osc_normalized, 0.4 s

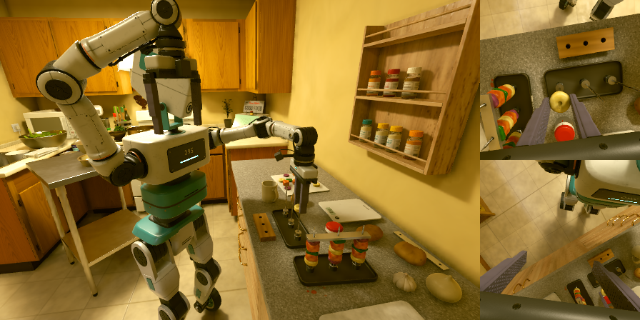R 323 -185 1383, 0 0 -100, 0 100 0, 128. L 586 99 1061, 1 0 -100, -63 77 0, 39. Base. Camera 779 -590 1487, -51 79 -33, 84 54 -2

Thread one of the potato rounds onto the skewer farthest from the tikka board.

[0.000, 0.000, 0.000, 0.000, 0.000, 0.000, -1.00, -0.002, 0.002, -0.446, 0.000, 0.000, 0.000, 0.43, 0.000, 0.000, 0.000]
